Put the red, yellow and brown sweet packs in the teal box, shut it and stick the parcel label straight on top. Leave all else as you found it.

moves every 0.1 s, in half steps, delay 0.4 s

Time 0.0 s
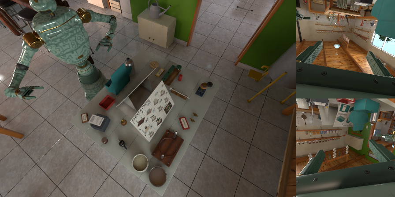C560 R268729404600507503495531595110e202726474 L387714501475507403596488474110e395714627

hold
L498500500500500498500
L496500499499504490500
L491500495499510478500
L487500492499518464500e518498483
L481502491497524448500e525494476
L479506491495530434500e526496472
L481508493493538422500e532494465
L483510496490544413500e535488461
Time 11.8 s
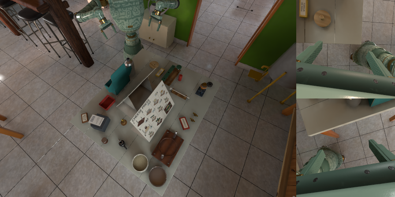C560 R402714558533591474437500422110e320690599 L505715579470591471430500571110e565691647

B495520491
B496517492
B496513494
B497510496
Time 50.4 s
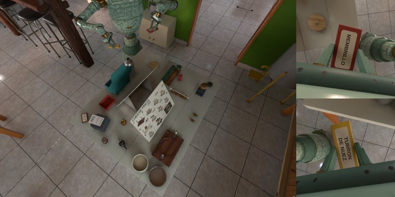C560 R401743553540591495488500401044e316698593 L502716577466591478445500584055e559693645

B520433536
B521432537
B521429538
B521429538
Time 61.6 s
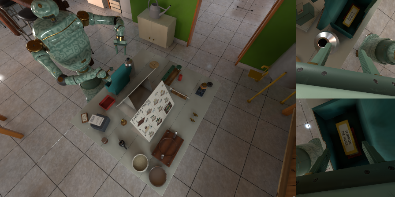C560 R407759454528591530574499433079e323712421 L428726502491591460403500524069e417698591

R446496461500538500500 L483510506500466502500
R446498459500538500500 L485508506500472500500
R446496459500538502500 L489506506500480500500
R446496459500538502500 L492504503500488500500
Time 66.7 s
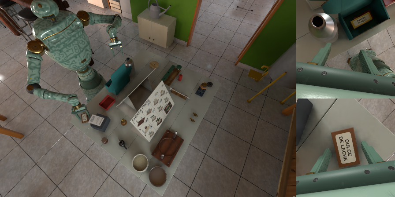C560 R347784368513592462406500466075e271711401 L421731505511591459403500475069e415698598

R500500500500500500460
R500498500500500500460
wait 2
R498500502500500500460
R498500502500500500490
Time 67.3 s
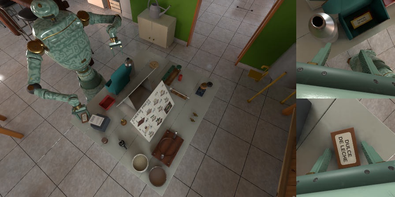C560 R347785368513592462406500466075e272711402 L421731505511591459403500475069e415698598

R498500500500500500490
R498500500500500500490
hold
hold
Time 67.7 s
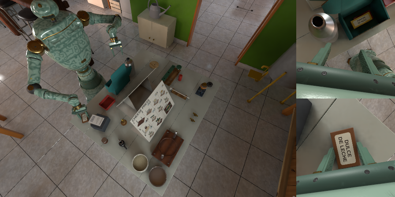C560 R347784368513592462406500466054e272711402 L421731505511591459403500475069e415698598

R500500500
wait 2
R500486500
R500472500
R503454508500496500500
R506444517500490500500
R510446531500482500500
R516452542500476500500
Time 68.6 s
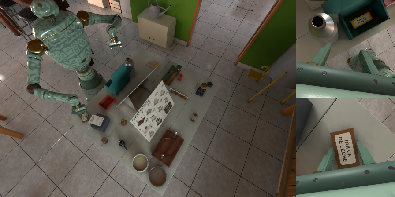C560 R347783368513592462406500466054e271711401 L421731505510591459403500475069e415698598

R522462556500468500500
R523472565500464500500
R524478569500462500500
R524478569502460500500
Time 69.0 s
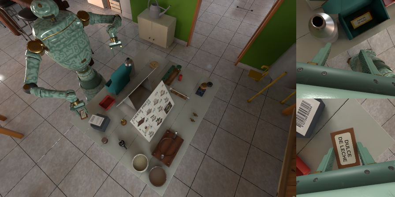C560 R348773372516592463409500460054e269707400 L421731505511591459403500475069e415698598

R522478570502460500500
R522478570502460500500
R524478569500460500500
R524478569500462500500
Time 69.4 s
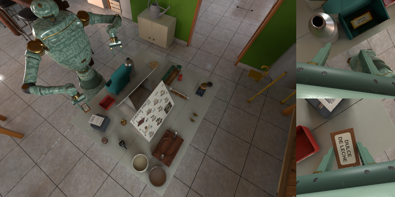C560 R353767385525591468422499438054e268705399 L421731505511591459403500475069e415698598

R522478570502462500500e516496498
R522480570502460500500e518496498 Le498508500
R524480569500460498500e524500499
R526482569500460498500
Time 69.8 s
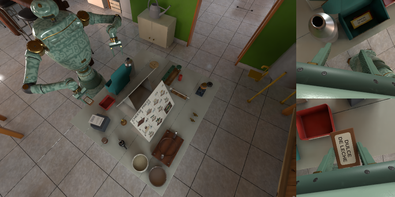C560 R359762402534592478447499415054e269705399 L421731505511591459403500475069e415698598

R533484562502462500500
R540488559502462500500
R548492554500462500500
R553496551500460500500
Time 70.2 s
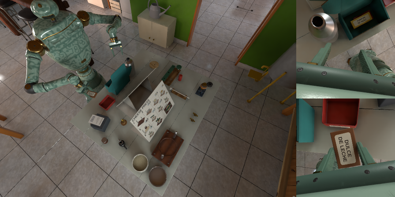C560 R364758417539591488473499404054e273705399 L421731505511591459403500475069e414699598

R555498549502460500500
R555496549502462498500
R555496549500462498500
R555498549500462498500
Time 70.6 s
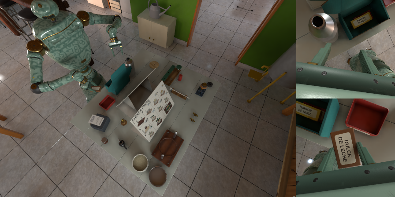C560 R372756427540592499498499400054e283707400 L421731505511591459403500475069e414699598

R555498547500462498500
R553498547502462498500
R553496547502460498500
R553496549500462498500
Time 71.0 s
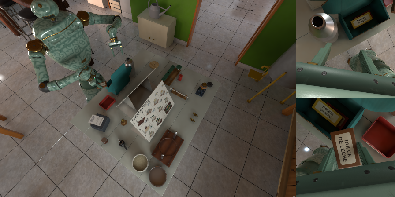C560 R384756438538592511528500404054e296709404 L421731505511591459403500475069e414699598

R555498549500462500500
R553498547500462500500
R546498542500466498500
R539496533500472498500
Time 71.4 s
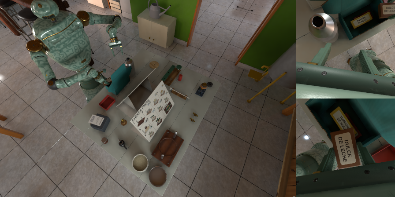C560 R397756449533591523558500418054e309710410 L421731505511591459403500475069e414699598

R528496525500480498500
R518498516500486498500
R507498507
R500498502
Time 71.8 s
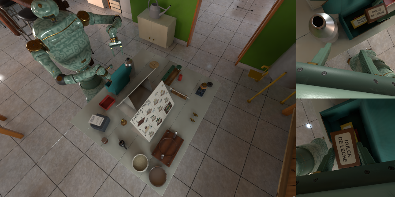C560 R408756459525592531577500436054e323709419 L421731505511591459403500475069e414699598

hold
hold
hold
R505516495
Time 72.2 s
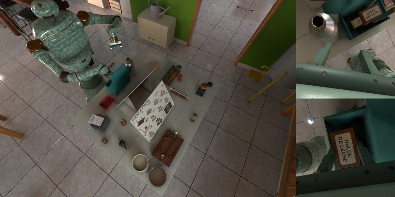C560 R412755462523592533582500443054e329708424 L421731505511591459403500475069e414699598

R511536492
R511556494
R509568495
R504564497
R500554500
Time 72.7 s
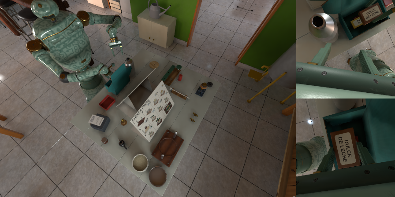C560 R412757461523592533582500443054e329708425 L421731505511591459403500475069e414699598

R498536502
R498522500500500500514
R498510500500500500500
R500502500
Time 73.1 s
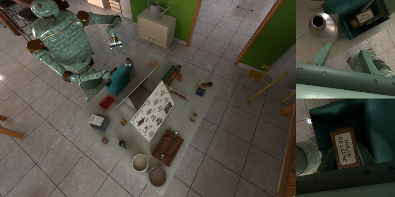C560 R414770460523592533582500443054e330713430 L421731505511591459403500475069e414699598

hold
hold
hold
R498488498
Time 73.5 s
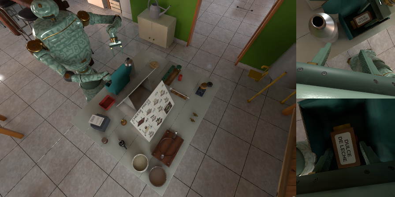C560 R414776460523591533582500443068e330716433 L421731505511591459403500475069e414699598

R495472497
R494452497
R490438499500500500460
R486430514500500500460
R478432533500500500473
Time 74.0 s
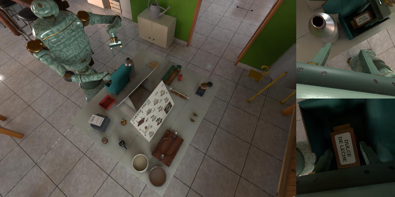C560 R414775460523592533582500443068e330715432 L421731505510591459403500475069e414699598

R475448554
R473470566500498502500
R478490562
R484506547
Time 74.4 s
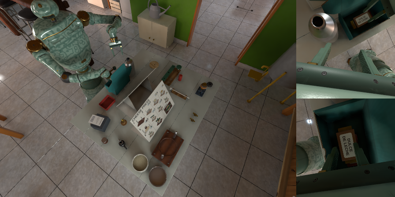C560 R412763461523591533582499443028e328712427 L421731505510591459403500475069e414699598

R490518528
R494518515
R499512506
hold
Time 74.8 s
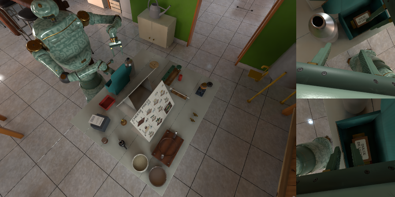C560 R408756471523592533582499443026e328710425 L421731505510591459403500475069e414699598

hold
hold
R498508498
R500520498
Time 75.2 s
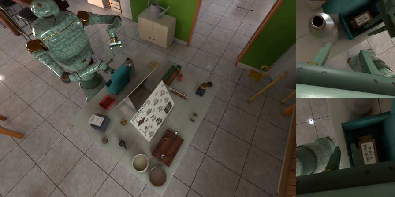C560 R406759477523592533583500444026e328712427 L421731505511591459403500475069e414699598

R500530498
R500536500
R500538500
R498534500
R498526500
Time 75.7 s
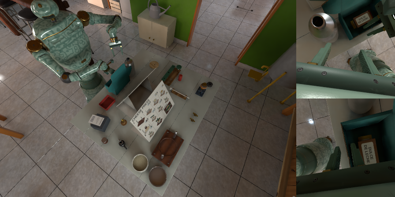C560 R406760476523592533583500444026e328713428 L421731505511591459403500475069e414699598

R498518500
R500510500
hold
hold
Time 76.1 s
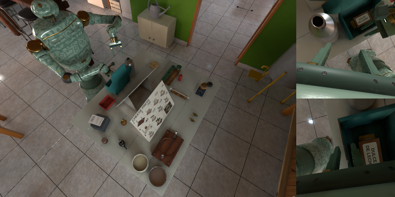C560 R406769476522592533583500444026e327717430 L421731505511591459403500475069e414699598

R498498500500498500474
hold
hold
hold
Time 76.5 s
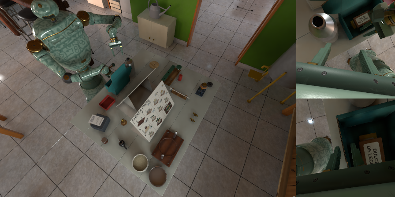C560 R406772476523592533583500444026e326718431 L421731505511591459403500475069e414699598

hold
R491498495500500500500
R481498491
R469498482500502500500
R465498477
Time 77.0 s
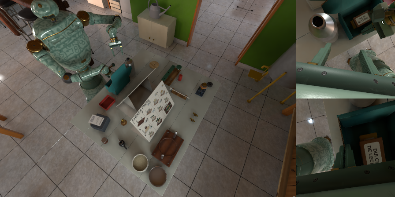C560 R406772476522592533583500444002e326718431 L421731505511591459403500475069e414699598

R469498478
R476498485500500502518
R487500494
R494500499
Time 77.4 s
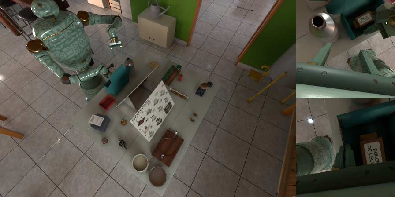C560 R404772475523592533583500444002e323719427 L421731505510591459403500475069e414699598

hold
hold
hold
R500486500 L501496492500504500463
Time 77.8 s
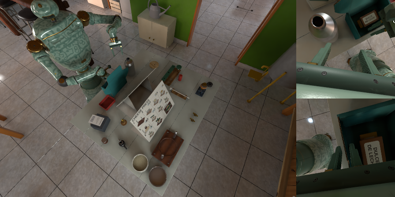C560 R398771471523592533583500444020e319719423 L421731505510591459403500475069e414699598

R500472498 L502490482500510500500
R494456489502500498500 L504482467502516500500
R487444476502500498516 L506476455502522500500
R474438457504500497500 L506470441502528500500
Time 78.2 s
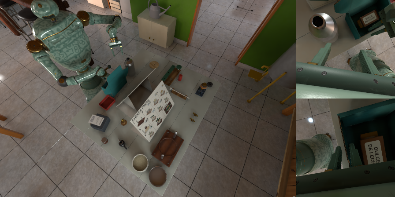C560 R397771471522592533583500444020e319719423 L421731505510591459403500476067e414699598

R466436440505500495500 L509466432504532497500
R458442427507500495500 L509464430504534497500
R452448416509500495500 L509464430504536499500
R454452411509500495500 L509464430502536500500
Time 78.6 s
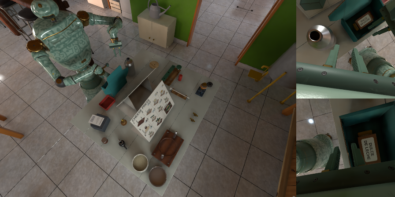C560 R395761467524591533583499443036e317716419 L422727497504591459401500489032e417699590

R460454413507500495500 L511464430502534498500
R476456410507500495500 L511464432502534498500
R495458406509500493500 L511466432502534498500
R515462403509500493500 L509470432502532498500
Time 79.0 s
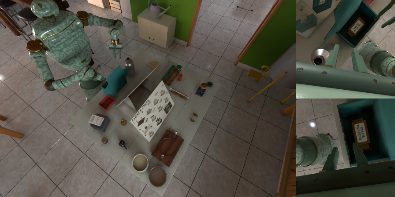C560 R386750451528588538582499443036e305710407 L424720482494592462401500516032e421696573

R527464403507500495500 L509474434504530497500
R536466408507500495500 L507484445502526498500
R537472414507500493500 L504496457500518498500
R533482433505500493500 L500506472500510498500
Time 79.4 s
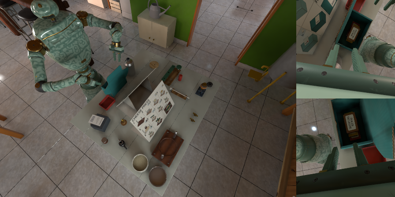C560 R382740432532584544582498443036e293705401 L426713467485593467409500541032e421690554

R530494452503500495500 L498510484500506498500
R523504475
R515508492
hold
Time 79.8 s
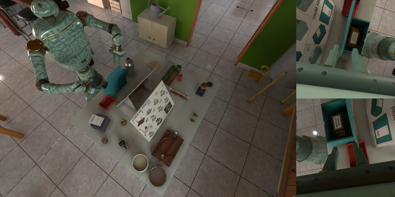C560 R389734412535580549582498443036e298700401 L426711456480594472417500556032e417685537

R500502502 L498500500
hold
hold
L498508500
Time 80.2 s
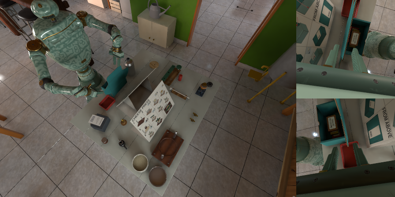C560 R394734408536579550583498444036e305699403 L426712454480594472418500558032e416685535

L496520501500500500488
L494530497
L491536495500498500500
L491538491
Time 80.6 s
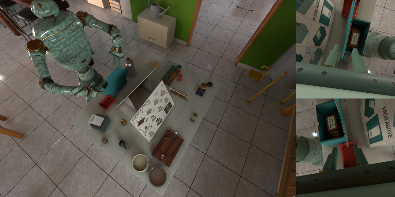C560 R394735408536579550582498443036e305699403 L426712454481594472418500558032e416685535

L493536491
L493528493
L495520495
hold
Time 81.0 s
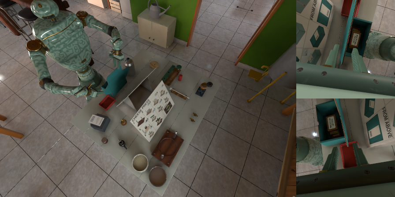C560 R394735408536579550582498443036e305699403 L425719453481594472418500557032e415689535

L498502500
hold
L500500502500500500480
hold
